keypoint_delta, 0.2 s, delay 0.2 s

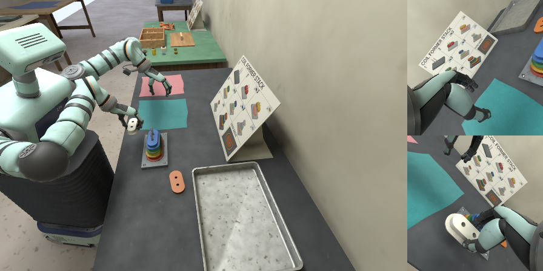R -281 499 602, 0 100 0, 99 0 12, 31, tips 12 16 105, 18 59 105, 3 62 106. L -193 451 774, 0 100 0, -99 0 11, 52, tips 12 -7 104, 18 -71 106, 3 -71 105. Base. Camera 1403, 0 67 74, 100 0 0

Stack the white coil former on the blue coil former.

R562461466516500500486499499t504527491i500483494m500490497 L500500500496500500505500499t500500500i500500500m500500500 B500500500
